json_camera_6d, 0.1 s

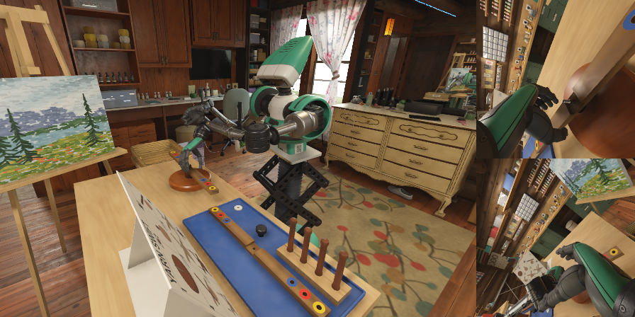R -216 -221 1158, 34 40 -85, -92 31 -23, 96, tips 15 -12 123, 21 106 124, 4 106 125, -13 107 122, -28 104 102. L -204 44 1038, 23 97 -3, 85 -19 50, 54, tips 15 -12 124, 21 -81 125, 3 -81 125, -12 -81 122, -27 -84 109. Base. Camera 536, 1 -92 -39
{"right": {"position": [-0.216, -0.221, 1.158], "rotation": [-0.177, -0.863, -0.473, -0.922, 0.313, -0.226], "gripper": 0.096, "thumb": [0.015, -0.012, 0.123], "index": [0.021, 0.106, 0.124], "middle": [0.004, 0.106, 0.125], "ring": [-0.013, 0.107, 0.122], "little": [-0.028, 0.104, 0.102]}, "left": {"position": [-0.204, 0.044, 1.038], "rotation": [-0.482, 0.140, 0.865, 0.845, -0.186, 0.501], "gripper": 0.054, "thumb": [0.015, -0.012, 0.124], "index": [0.021, -0.081, 0.125], "middle": [0.003, -0.081, 0.125], "ring": [-0.012, -0.081, 0.122], "little": [-0.027, -0.084, 0.109]}, "base": [0.000, 0.000, 0.000]}

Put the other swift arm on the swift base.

{"right": {"position": [-0.215, -0.220, 1.158], "rotation": [-0.177, -0.863, -0.473, -0.922, 0.313, -0.226], "gripper": 0.096, "thumb": [0.015, -0.012, 0.123], "index": [0.021, 0.106, 0.124], "middle": [0.004, 0.106, 0.125], "ring": [-0.013, 0.107, 0.122], "little": [-0.028, 0.104, 0.102]}, "left": {"position": [-0.181, 0.042, 0.994], "rotation": [-0.484, 0.147, 0.863, 0.842, -0.189, 0.505], "gripper": 0.054, "thumb": [0.015, -0.012, 0.124], "index": [0.021, -0.081, 0.125], "middle": [0.004, -0.082, 0.125], "ring": [-0.012, -0.081, 0.122], "little": [-0.027, -0.083, 0.109]}, "base": [0.000, 0.000, 0.000]}
